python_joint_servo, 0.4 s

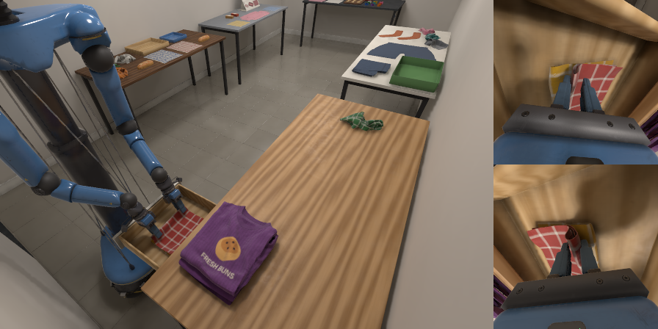R joints -35 -4 76 -17 -50 -46, 423 -37 729, 44 3 -90, -90 1 -44, 22. L joints -17 -11 82 -8 -45 -69, 422 134 728, 44 -3 -90, 90 0 44, 22. Torso joints 767. Base. Camera 1181 -335 1798, -42 60 -68, 84 54 -4
right.servo_j([-0.612, -0.076, 1.319, -0.303, -0.866, -0.802])
right.gripper.move(0.022)
left.servo_j([-0.294, -0.193, 1.429, -0.135, -0.790, -1.211])
left.gripper.move(0.022)
torso.move(0.767)
base.move(0.000, 0.000, 0.000)

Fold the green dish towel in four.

right.servo_j([-0.609, -0.076, 1.318, -0.302, -0.863, -0.804])
right.gripper.move(0.028)
left.servo_j([-0.293, -0.193, 1.430, -0.134, -0.791, -1.212])
left.gripper.move(0.028)
